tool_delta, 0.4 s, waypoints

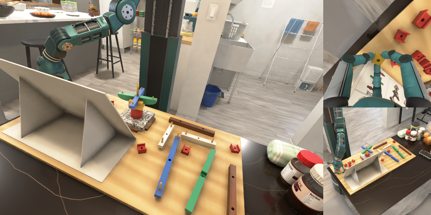R -419 378 634, 0 100 0, 100 0 -7, 25, tips 0 -16 150, 18 11 152, -21 12 152. Base. Camera 444, 6 54 84, 99 -12 0

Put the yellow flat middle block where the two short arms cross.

R496532486500500490485t500502499i489496495m512495495
